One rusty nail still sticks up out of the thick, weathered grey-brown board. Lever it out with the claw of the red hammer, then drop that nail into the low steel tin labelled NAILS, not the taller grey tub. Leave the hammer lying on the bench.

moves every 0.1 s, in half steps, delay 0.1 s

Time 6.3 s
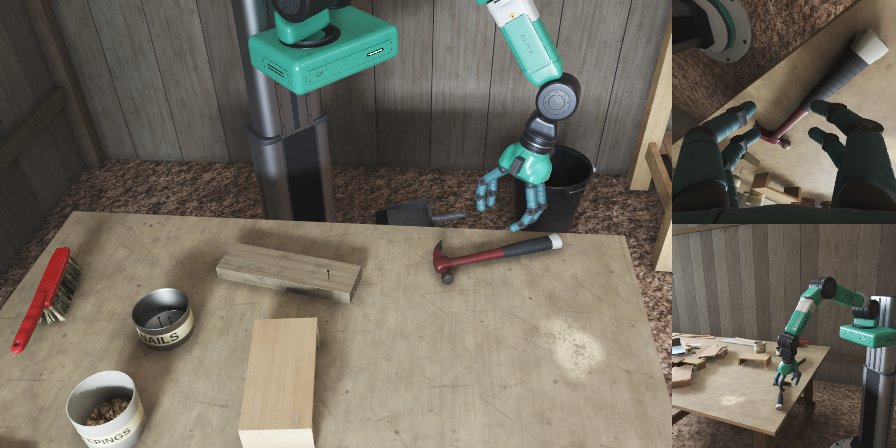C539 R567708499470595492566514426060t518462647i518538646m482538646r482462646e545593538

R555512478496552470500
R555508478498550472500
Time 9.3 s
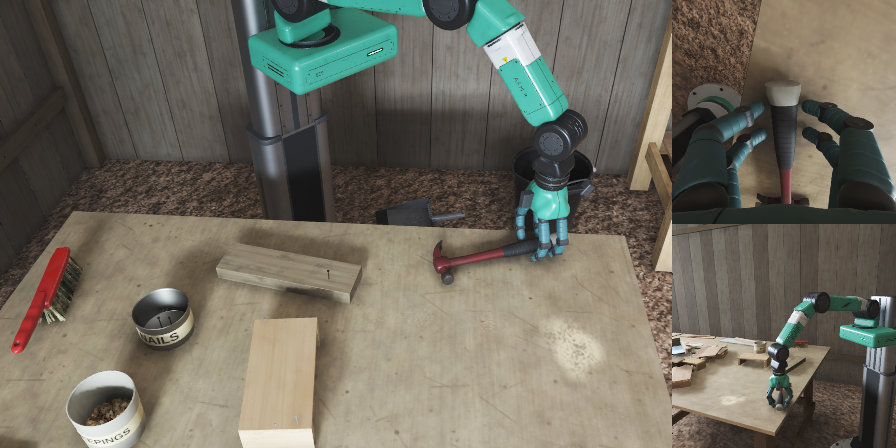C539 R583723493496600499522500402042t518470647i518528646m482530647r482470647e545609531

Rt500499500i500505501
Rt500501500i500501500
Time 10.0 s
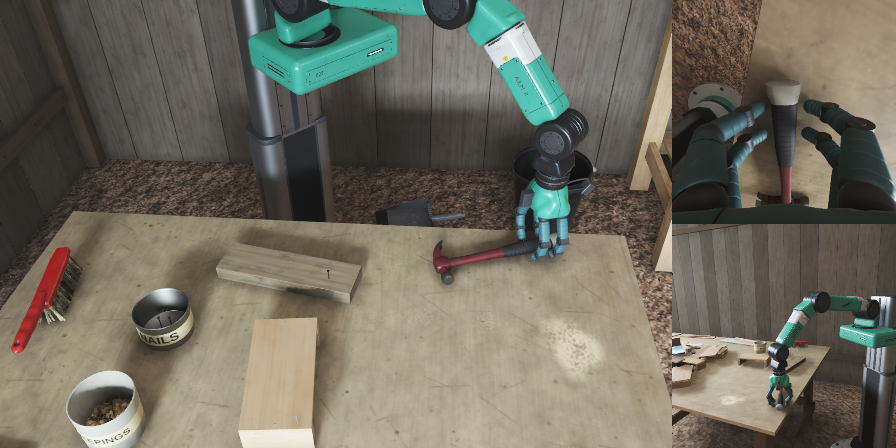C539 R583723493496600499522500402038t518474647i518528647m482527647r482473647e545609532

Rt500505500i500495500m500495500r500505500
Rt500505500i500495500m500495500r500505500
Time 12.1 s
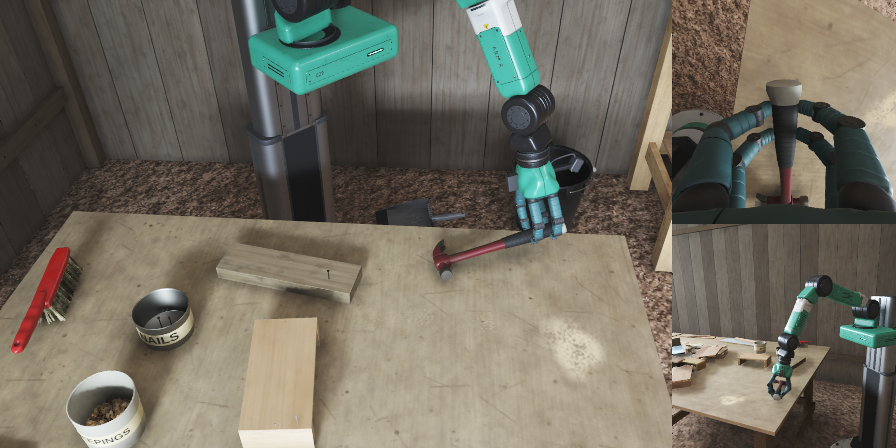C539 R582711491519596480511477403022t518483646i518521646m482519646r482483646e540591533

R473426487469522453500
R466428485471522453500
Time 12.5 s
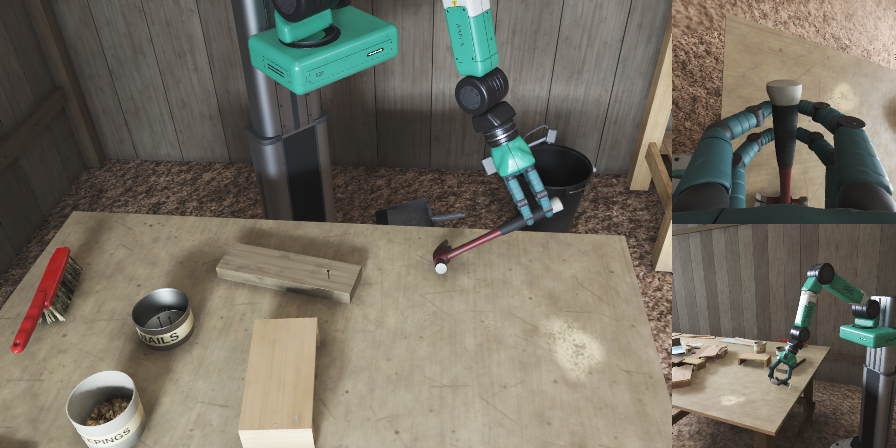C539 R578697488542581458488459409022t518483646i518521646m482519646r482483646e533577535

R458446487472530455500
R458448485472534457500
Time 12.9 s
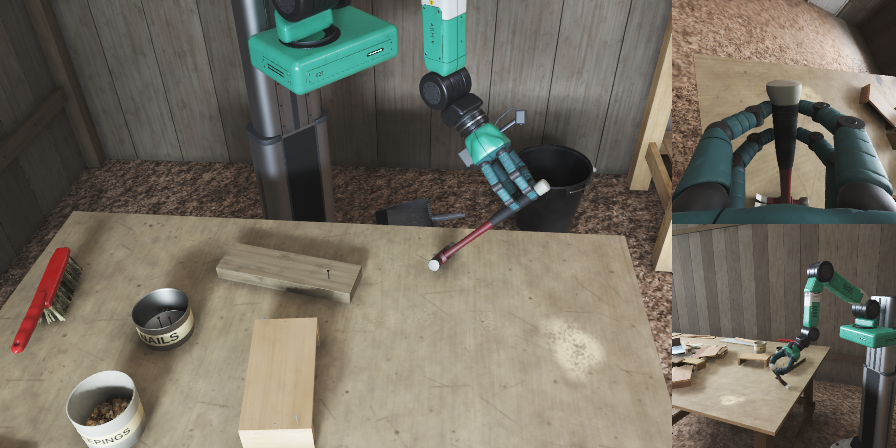C539 R569685485551556434455452425022t518483646i518521646m482519646r482483646e530575534

R448442495472536467500
R440424497474536473500
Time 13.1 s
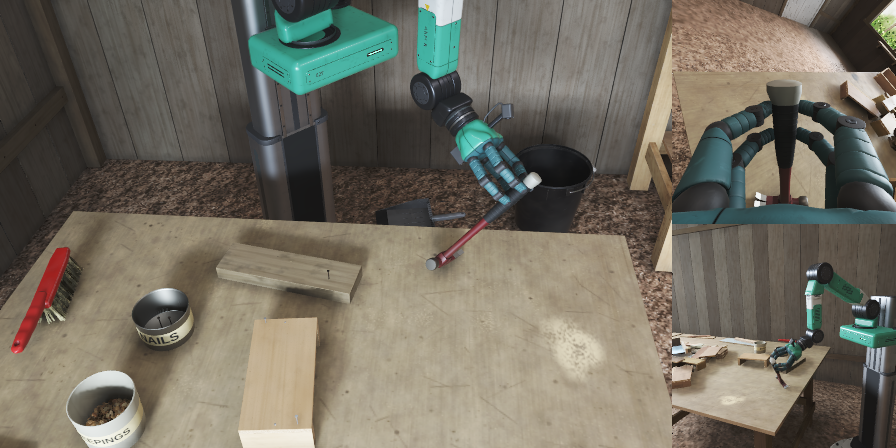C539 R565682484549547427445452432022t519483646i518521646m482519646r482483646e531577534

R425416496477536480500
R415420494481536488500
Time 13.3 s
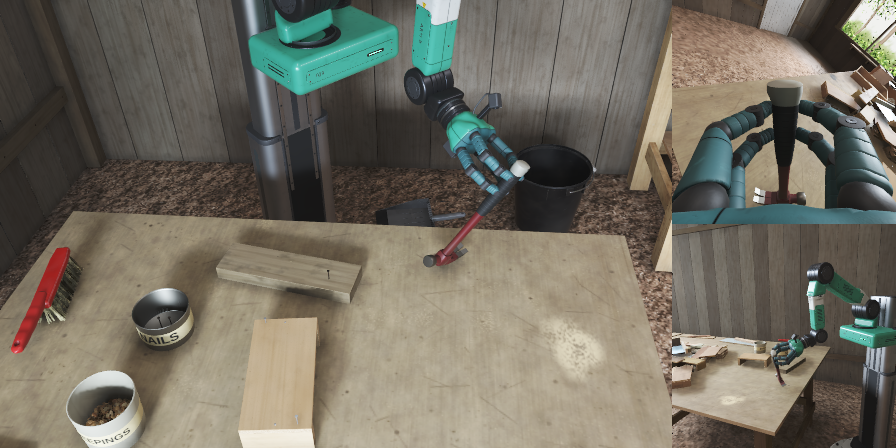C539 R557672484542535416431452446022t519483646i518521646m482519646r482483646e531575536

R405432488484536493500
R399442485485536495500
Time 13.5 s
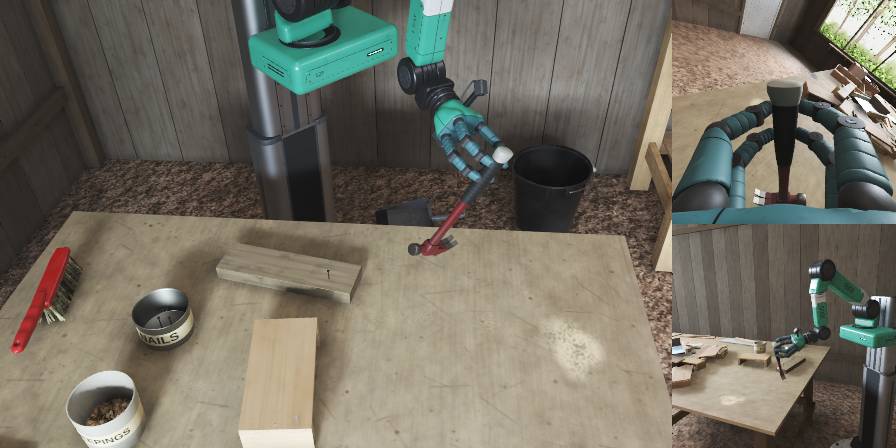C539 R549665482533529410424452456022t519483646i518521646m482518646r482483646e529572537

R392454484487538497500
R390462485487538499500
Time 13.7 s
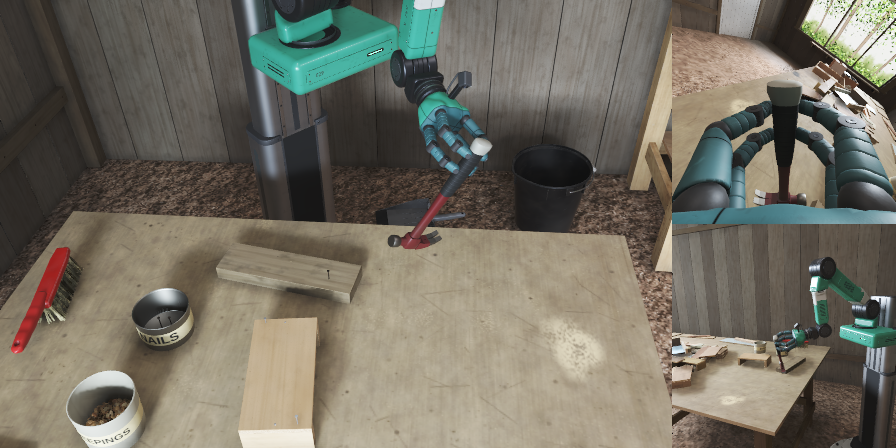C539 R538661481523525406419452467022t519483646i518521646m482519646r482483646e527570536

R389470481489540498500
R389478481490542500500
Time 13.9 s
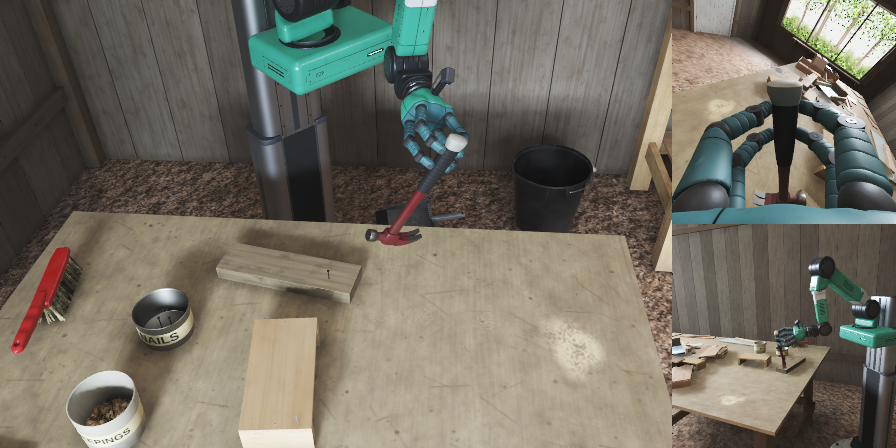C539 R530658480514522404416452476022t519483646i518521646m482519646r482483646e526569536

R387488479490544500500
R386496482488544503500
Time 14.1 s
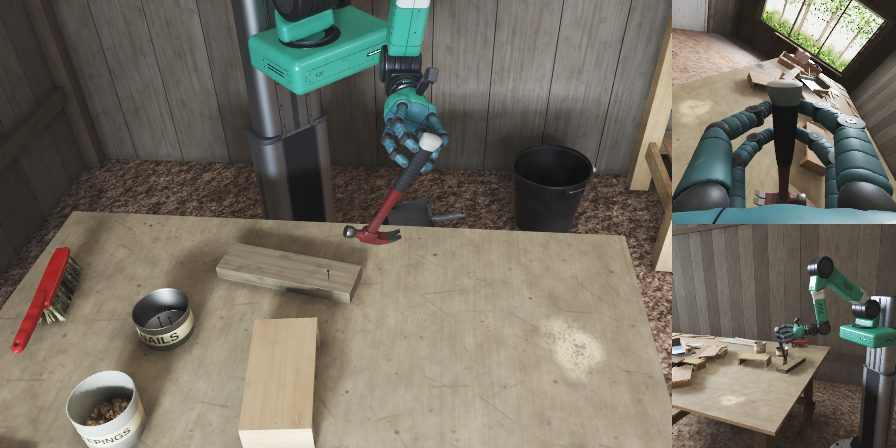C539 R517656477498518402413452493022t519483646i518521646m482519646r482483646e523569533

R387504479488544503500
R388514481486546503500t500522490r500532483
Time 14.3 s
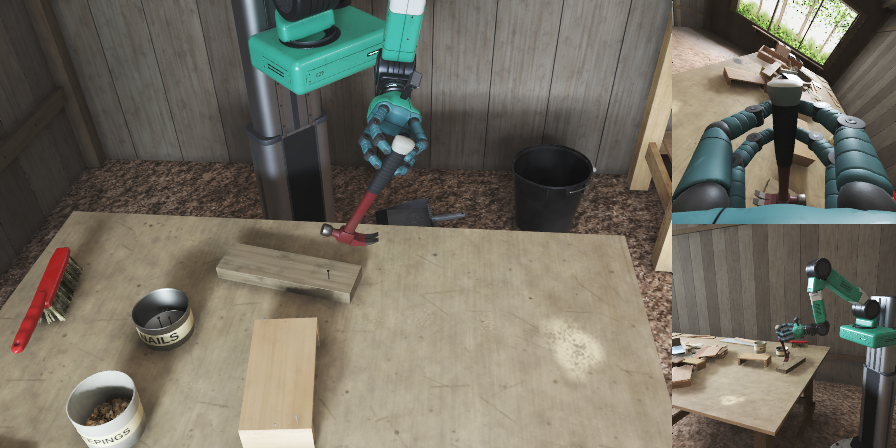C539 R506656476484514402413452507022t519483646i518521646m482519646r482483646e521572529

R394528482486546503500
R407540485486546503500
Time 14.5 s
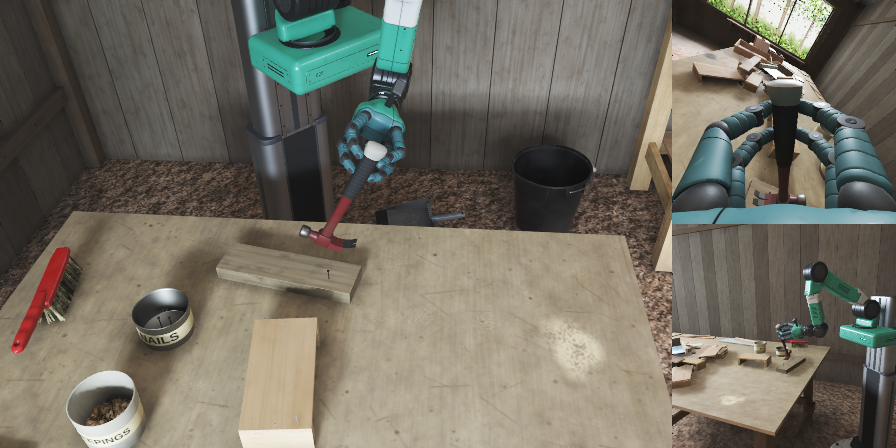C539 R495658474470510405415452522022t519483646i518521646m482519646r482483646e519577525

R432550490489538504500
R460552494491526504500
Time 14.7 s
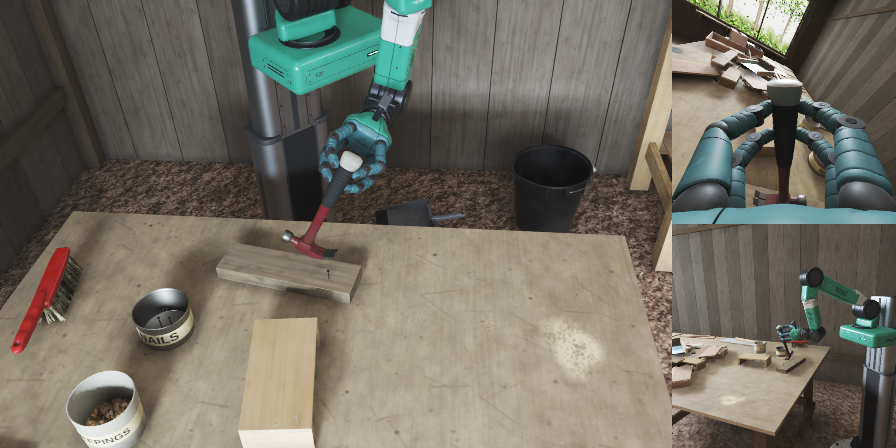C539 R488661473460507409418453533022t519483646i518521646m482519646r482483646e519580522

R483544498495514505500
R495530497
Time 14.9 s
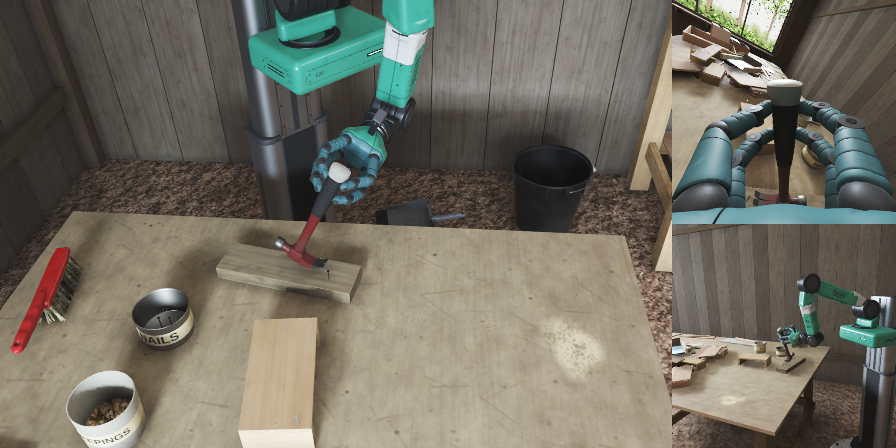C539 R485667473452503412422453541022t519483646i518521646m482518646r482483646e520590518

R500516498
R502508500502500502500
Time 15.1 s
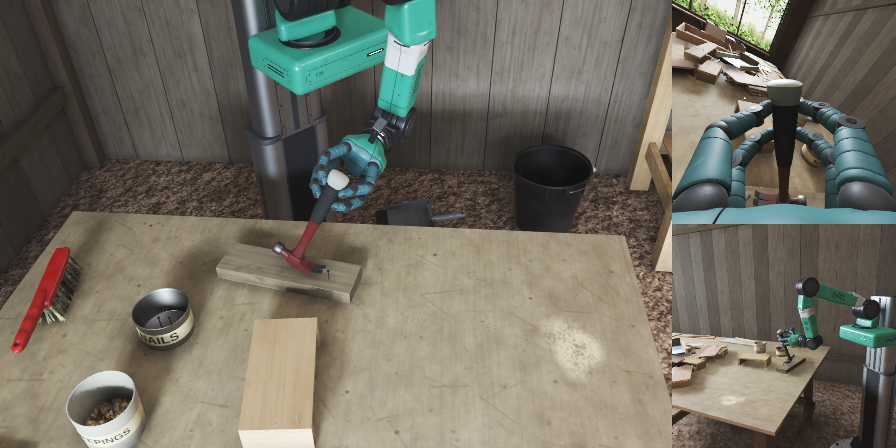C539 R484669473451503413423452541022t519483646i518521646m482518646r482483646e521592518

hold
hold
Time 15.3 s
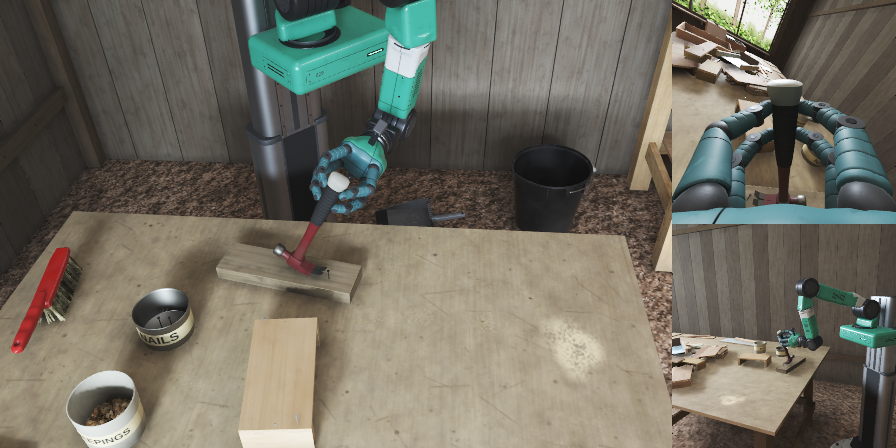C539 R485670473451503413423452541022t519483646i518521646m482518646r482483646e521593517

hold
R503500497
R509504496501500504500
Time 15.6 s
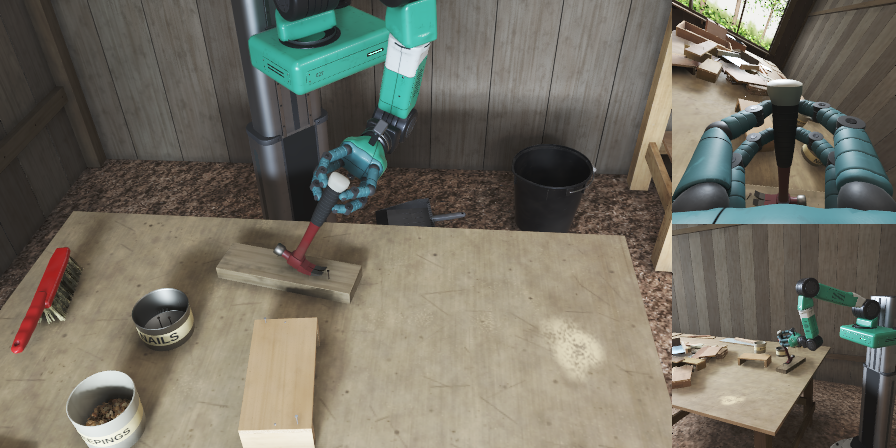C539 R485670473451504413423452541022t519483646i518521646m482518646r482483646e521593518

R511504494
R509504496
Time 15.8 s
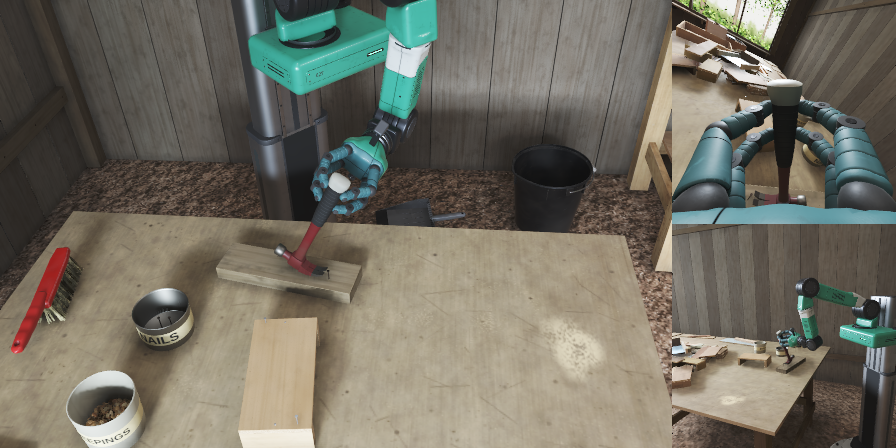C539 R486670472451503413423451541022t519483646i518521646m482518646r482483646e522593518

R511500494
R517500492
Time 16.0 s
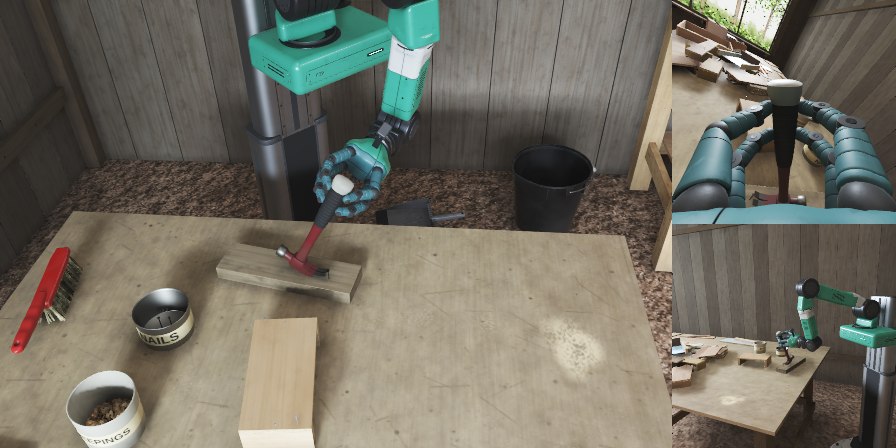C539 R486670472451503413423451541022t519483646i518521646m482518646r482483646e522593518

R522498489
R522498489
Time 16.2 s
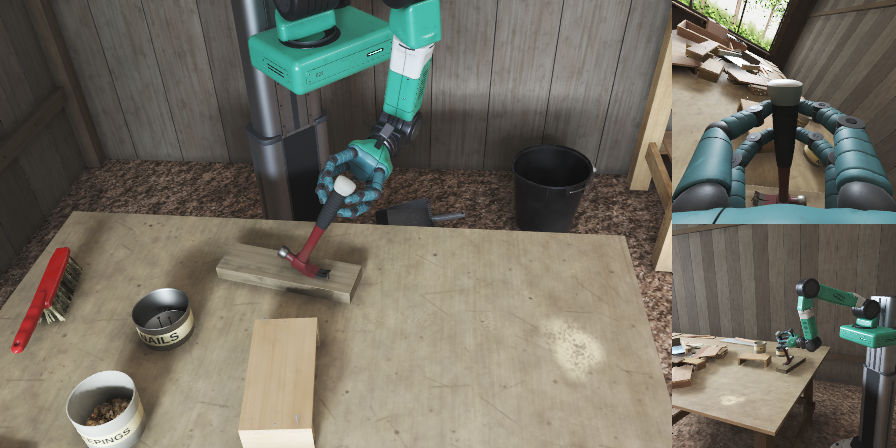C539 R487671471451503413423451541022t519483646i518521646m482518646r482483646e523593518

R515496493500500498500
R505494497496498493500
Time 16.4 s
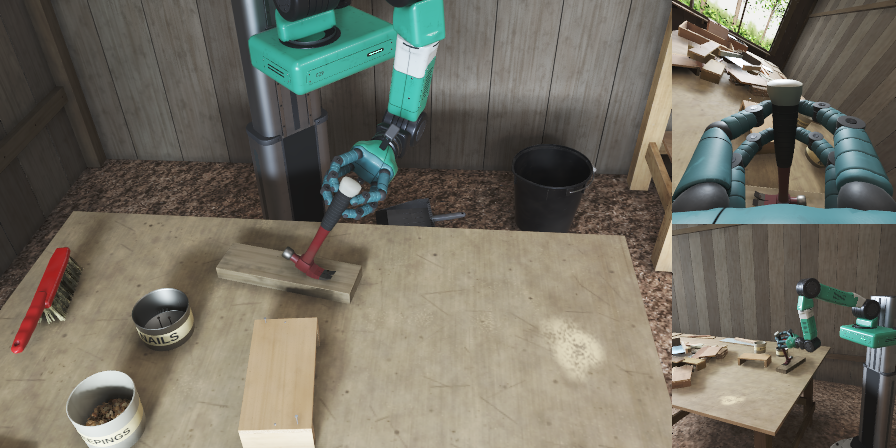C539 R490671469451503413423451541022t519483646i518521646m482518646r482483646e524593519

R487490507493498485500
R467486517489500478500
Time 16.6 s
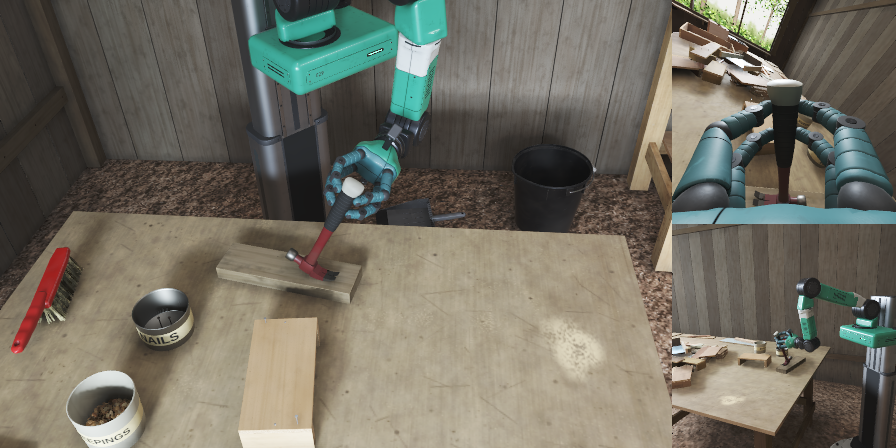C539 R491670469452504413422453541022t519483646i518521646m482519646r482483646e524593519

R454484524485500470500
R451486527483500469500
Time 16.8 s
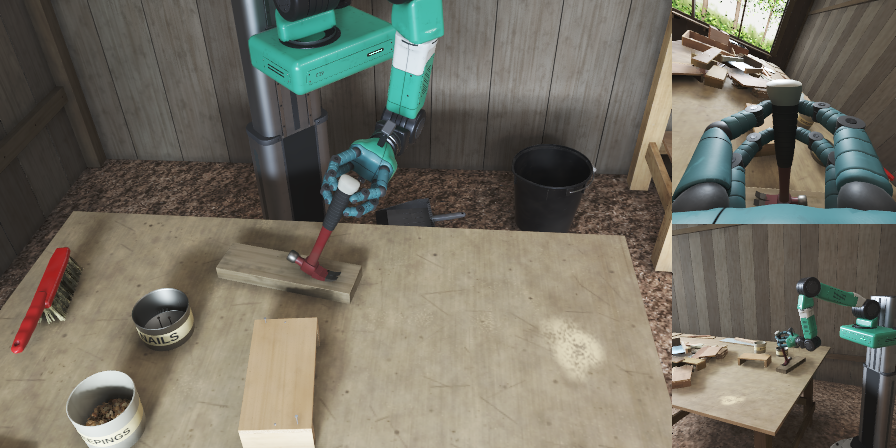C539 R488669471452504412419460542022t519483646i518521646m482519646r482483646e522592519

R458490521486500474500
R469494517490500482500
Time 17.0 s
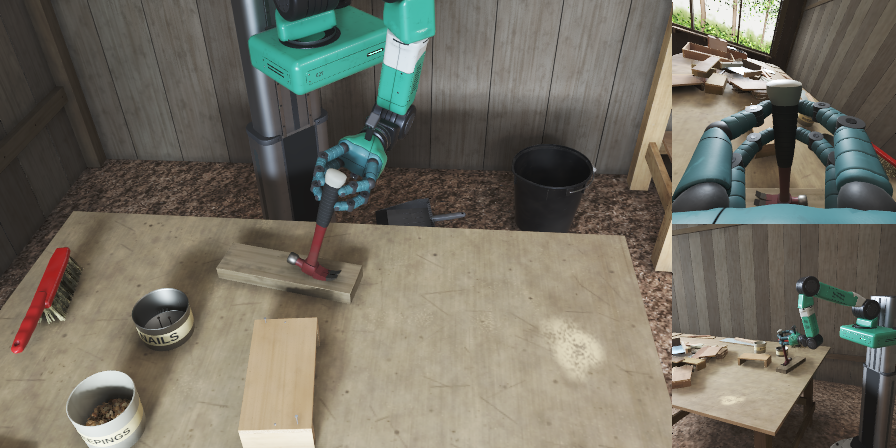C539 R482668474453504412415473545022t519483646i518521646m482519646r482483646e518591517

R482502510494500489500
R491508506
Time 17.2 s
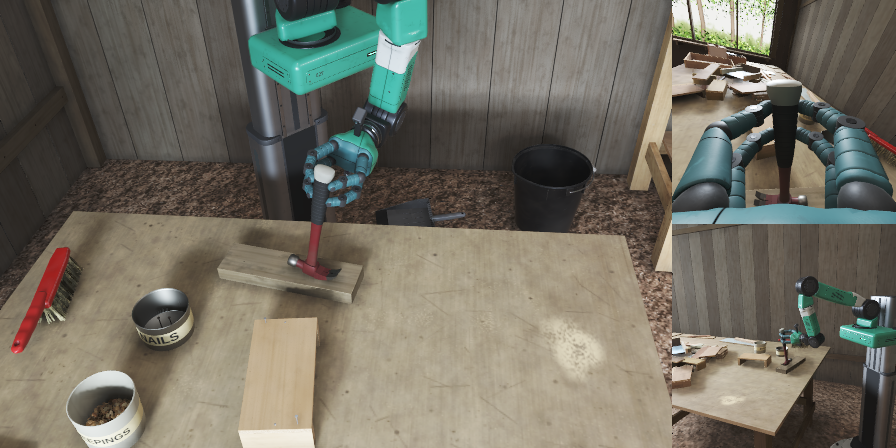C539 R480667475453504412413480545022t519483646i518521646m482519646r482483646e517591516

hold
R498508500
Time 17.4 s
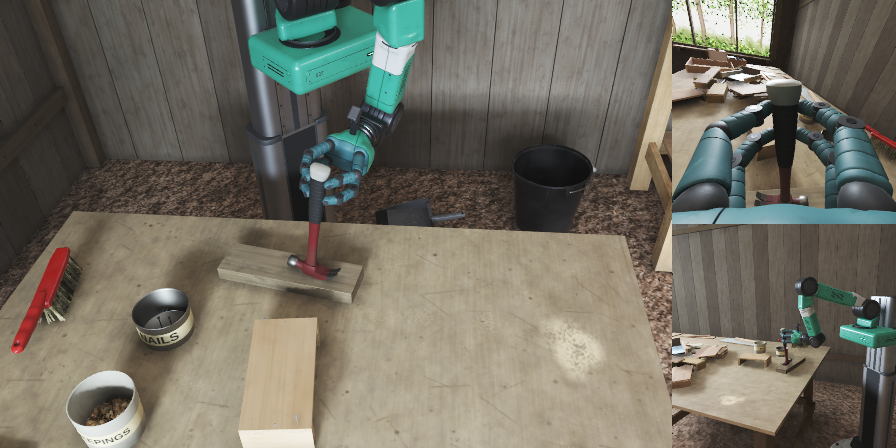C539 R479667475453503412413481545022t519483646i518521646m482519646r482483646e517592515

Rt499522490i501465483m501467484r501532483
hold
hold
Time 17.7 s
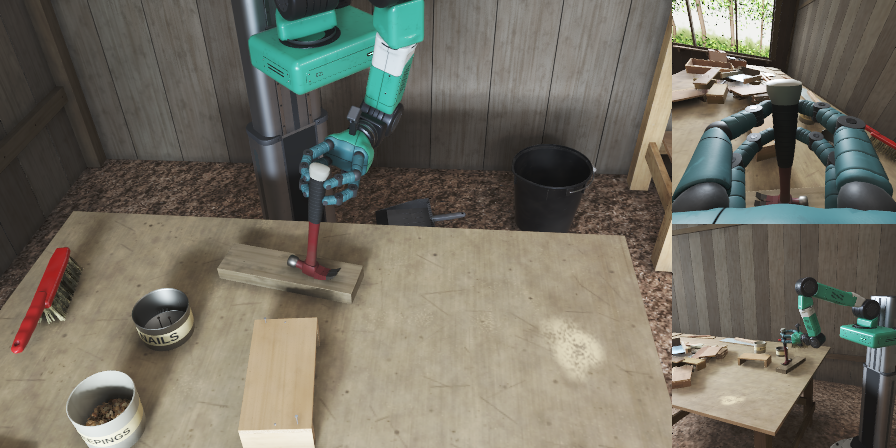C539 R479667475453503412413481545022t518483646i518521646m482519646r482483646e517592515

R496508501495502487500
R493508504488502474500
R491510504487500470500
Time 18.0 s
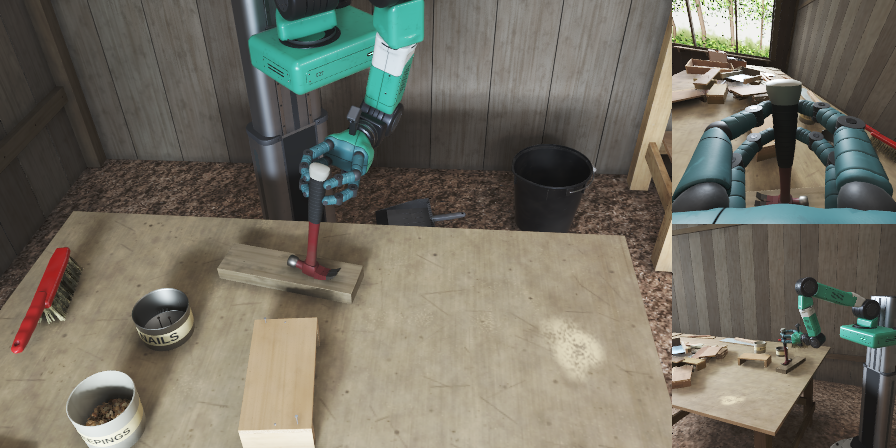C539 R479667476453503412412486546022t518482646i518520646m482519646r482484646e516592515

R493512504488500474500i501467483m501466483r501530484
R496514501489500476500
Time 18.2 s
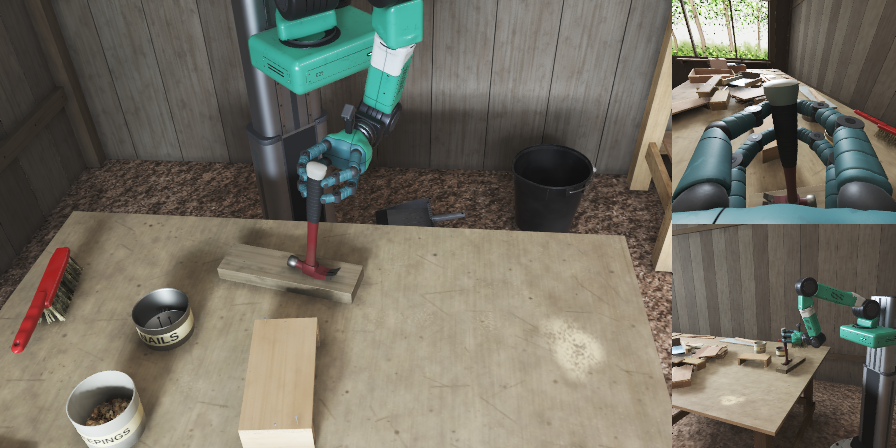C539 R478667476453503412412495547022t517481646i518519646m482521647r482485645e516592515

R496516501488500474500i501468484m501464483r501527485
R489518504487498466500
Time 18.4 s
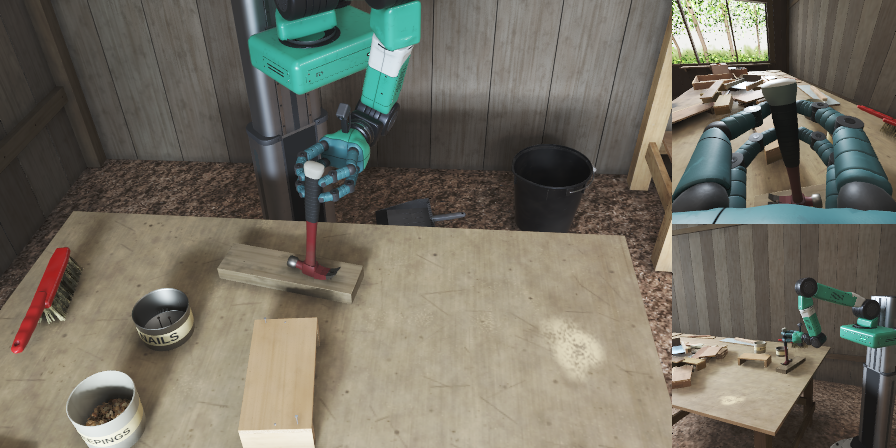C539 R477667477453503412412502547022t517481647i518519646m482522647r482486645e515593514

R479518509483498461500t501526488m500463482r500527485
R470518515483500459500
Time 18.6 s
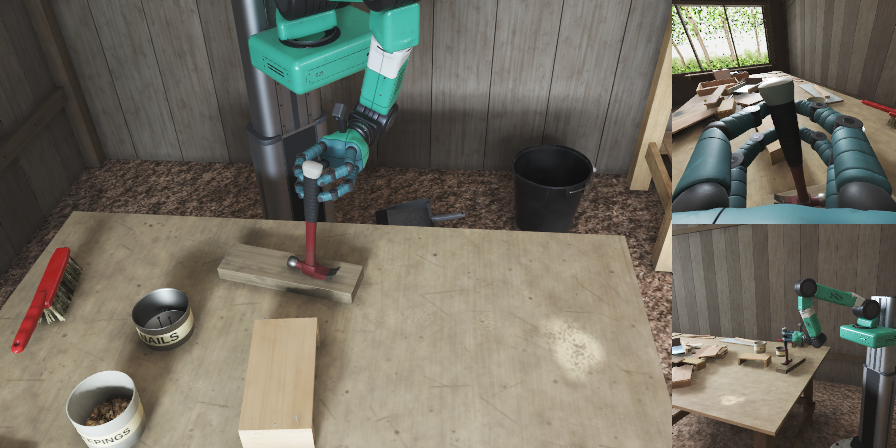C539 R476668477454503411412512546022t517479647i518517646m482524647r482487645e514594513

R466518515483500459500
R459510519487500466500
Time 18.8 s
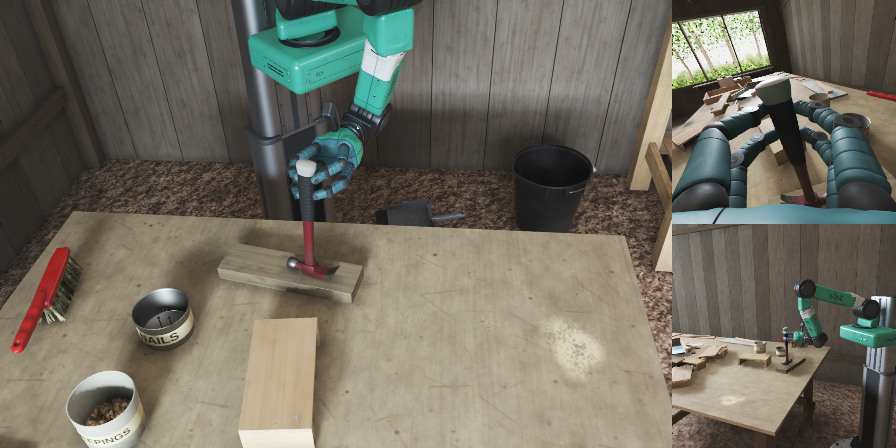C539 R473668478454502411414524545023t517476647i518515645m482524647r482487645e511595511

R454502524493500475500
R461496521
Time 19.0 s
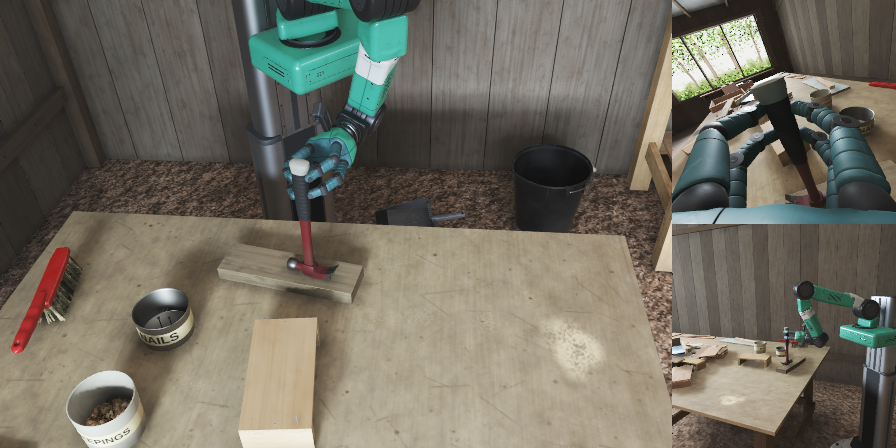C539 R470668480455502411416532543023t517475648i518514645m482524647r482487645e507596510

R470496515501502494500
R483496508502502502500
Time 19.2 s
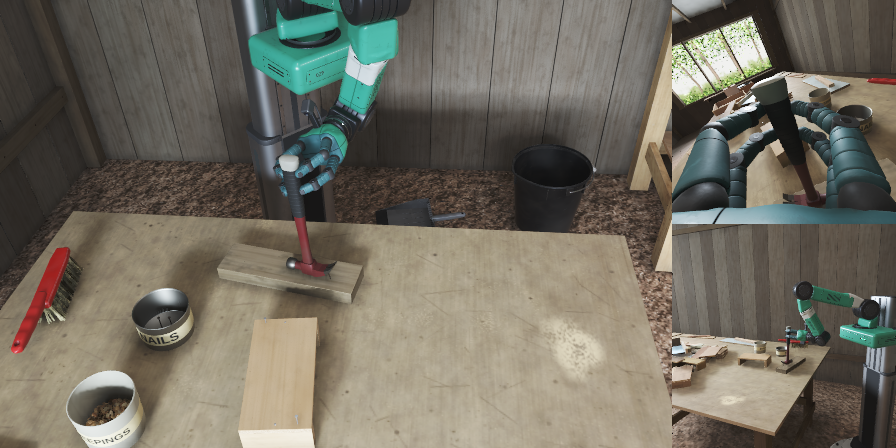C539 R467667482455503411417535543023t517476647i518515645m482523647r482486645e505596509

R495496503505502505500i500471484r500528484
R500496500
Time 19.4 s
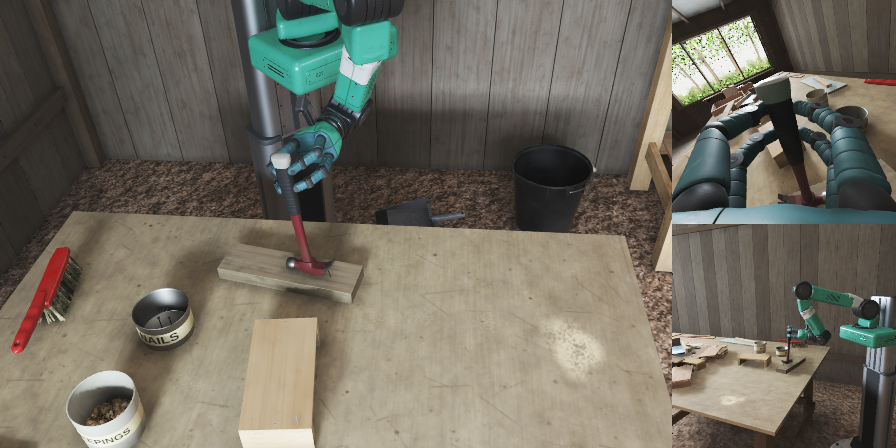C539 R465667483455503411416533544022t518478647i518516645m482523647r482486645e504596508

R500496500502500502500
hold
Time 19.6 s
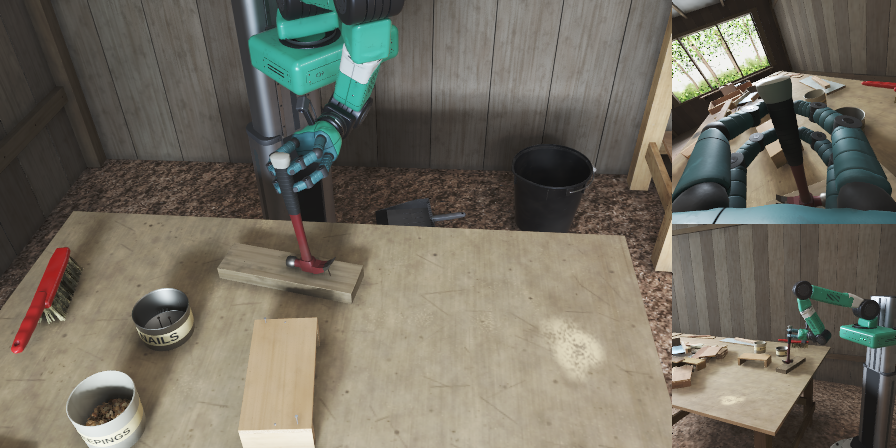C539 R465667483454504411416531545022t518478647i518516645m482523647r482487645e504595509

Rt500527488
hold
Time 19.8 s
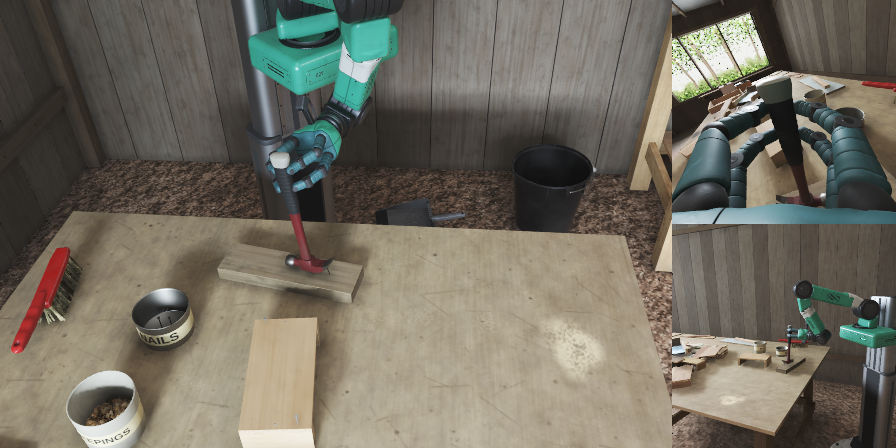C539 R465666483455504411416531544022t518478647i518516645m482523647r482487645e504595509

hold
Ri500469483
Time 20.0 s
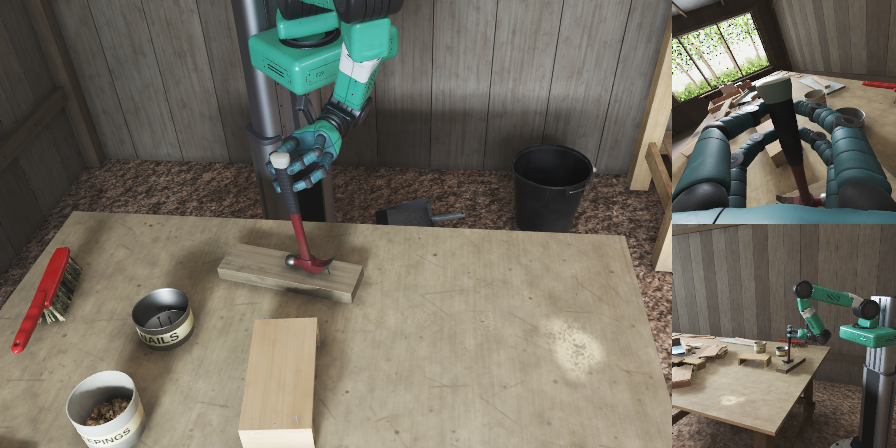C539 R465666483455504411416531544022t518478647i518516645m482523647r482487645e504595509

R500498500
R506488499499500504500
R509478496500500508500
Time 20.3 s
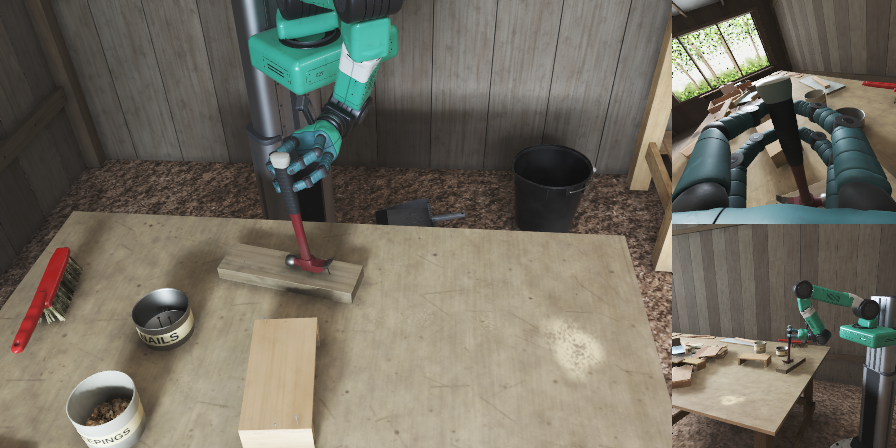C539 R465666483455504411416531544022t518478647i518516645m482523647r482487645e504595509

R516466488503500516500
R514460481504502520500
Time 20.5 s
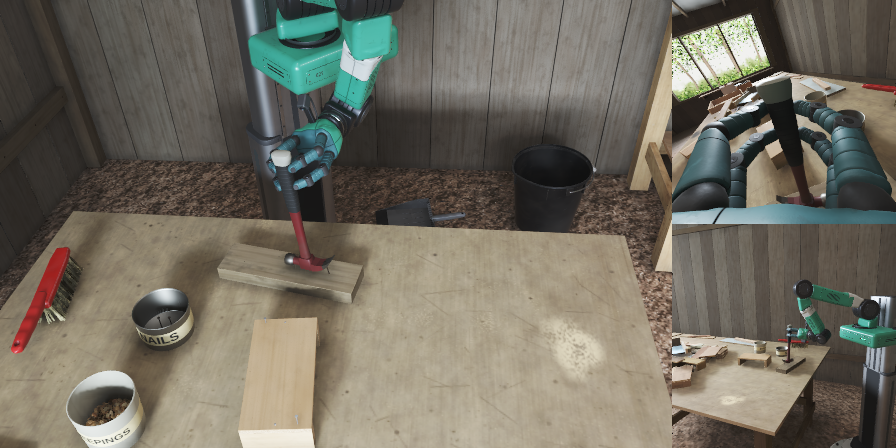C539 R466665482455503411415529544022t518478647i518516645m482523647r482487645e505594509

R509456467504506526500
R500458453504510530500
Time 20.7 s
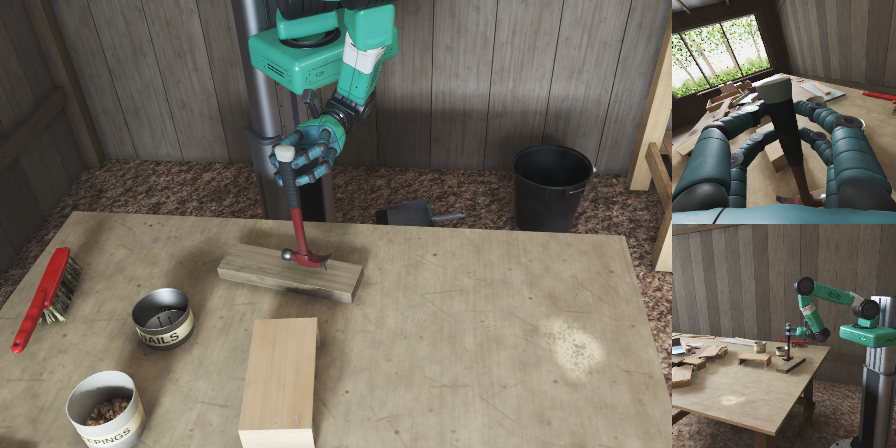C539 R468660480454501411414522545022t518478647i518516645m482523647r482486645e505587512

R486462434507516533500
R468466419510518535500
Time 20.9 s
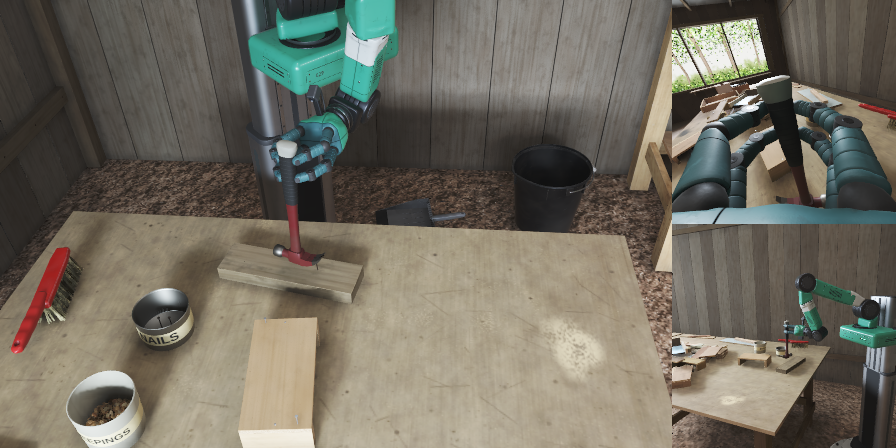C539 R467656475451498413414512549022t518478647i518516645m482523647r482486645e504583514

R450472409512518536500
R435478406516512535500
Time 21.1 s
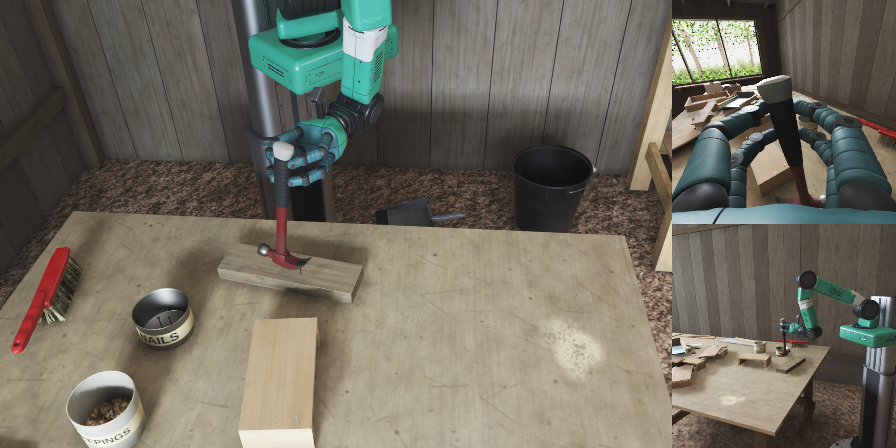C539 R465654470447496416415504553022t518478647i518516645m482523647r482486645e501582514

R419486411520502535500
R409490421521494532500
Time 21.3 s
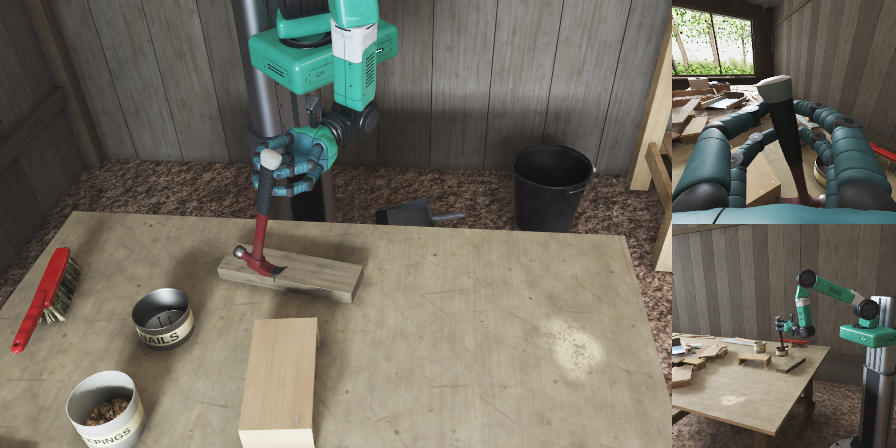C539 R459652461443493418418492557022t518478647i518516645m482522647r482486645e495580512

R403498439523484530500t500527489i501469483m501464482r501529484
R401502458524476527500i501469483m501464482r501529484
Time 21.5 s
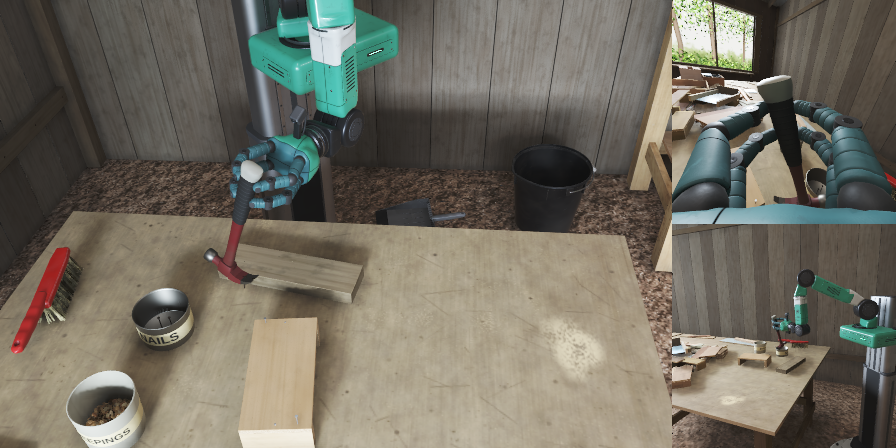C539 R451651453444493417419480556022t518478647i518516645m482522647r482486645e485580511

R400508481524470526500i501469483m501464482r501529484
R402510499521466522500i501469483m501464482r501529484
